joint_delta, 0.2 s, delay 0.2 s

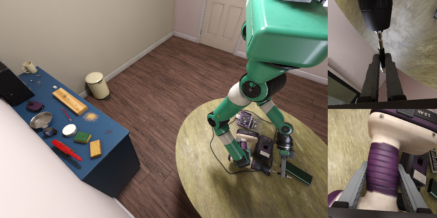R joints 38 -22 88 -135 86 -153, 158 -105 103, 26 69 -67, 91 6 42, 51. L joints -43 27 47 38 -36 2, 334 -235 170, 22 -70 -67, 38 70 -60, 9. Torso joints 451. Base. Camera -174 -642 1017, -21 59 -78, 95 32 -2

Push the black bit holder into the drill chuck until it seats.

R505497509500504496490 L463415594434615586491 B500500500
